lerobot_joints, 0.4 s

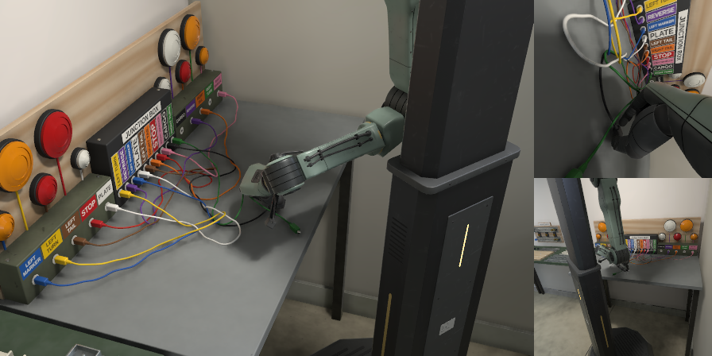R joints -87 -16 100 -51 -98 50, 257 181 20, 25 -59 -77, 92 38 0, 11, tips 20 35 149, 21 77 150, 7 53 90, -13 49 79. Torso joints 827. Base. Camera -790 863 880, 71 -45 -54, -54 -84 -1
{"j1.pos": -87.2, "j2.pos": -16.3, "j3.pos": 100.5, "j4.pos": -50.5, "j5.pos": -98.3, "j6.pos": 49.8, "grip.pos": 9, "thumb_x.pos": 19.7, "thumb_y.pos": 35.1, "thumb_z.pos": 148.7, "index_x.pos": 20.7, "index_y.pos": 77.1, "index_z.pos": 150.1, "middle_x.pos": 7.5, "middle_y.pos": 52.9, "middle_z.pos": 89.8, "ring_x.pos": -13.3, "ring_y.pos": 48.6, "ring_z.pos": 79.4, "t1.pos": 826.6, "forward.pos": 0.0, "left.pos": 0.0, "turn_left.pos": 0.0}

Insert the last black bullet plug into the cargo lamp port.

{"j1.pos": -87.2, "j2.pos": -16.4, "j3.pos": 100.6, "j4.pos": -50.5, "j5.pos": -98.3, "j6.pos": 49.7, "grip.pos": 1, "thumb_x.pos": 18.8, "thumb_y.pos": 42.0, "thumb_z.pos": 148.7, "index_x.pos": 21.1, "index_y.pos": 70.2, "index_z.pos": 150.2, "middle_x.pos": 7.4, "middle_y.pos": 52.9, "middle_z.pos": 90.0, "ring_x.pos": -13.3, "ring_y.pos": 48.5, "ring_z.pos": 79.2, "t1.pos": 826.6, "forward.pos": 0.0, "left.pos": 0.0, "turn_left.pos": 0.0}
